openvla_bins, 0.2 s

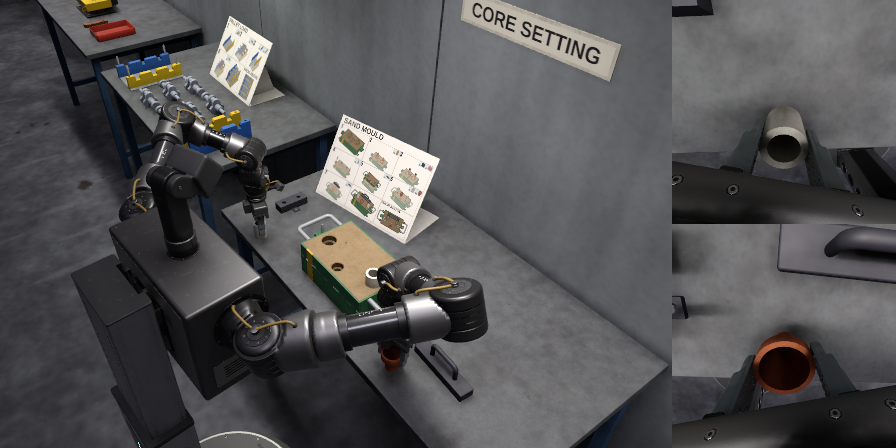R 146 338 1487, 1 77 64, 76 41 -50, 57. L -253 9 1915, 1 77 64, 33 60 -73, 43. Base. Camera 1269, -1 -77 -64

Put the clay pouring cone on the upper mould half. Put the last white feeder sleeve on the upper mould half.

118 103 114 128 128 128 101 128 122 123 129 117 119 69 128 128 128
